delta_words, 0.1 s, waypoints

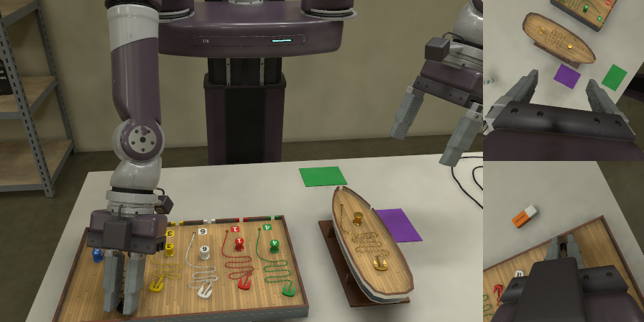R -168 458 376, -9 82 -56, -99 1 17, 18. L 283 312 556, -32 93 -20, -41 5 91, 94. Camera 493, 0 52 85, 100 0 0

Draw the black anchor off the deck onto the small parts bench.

R right 1 up 4 away 1 tipaway 0 close 6 L right 0 tipaway 0
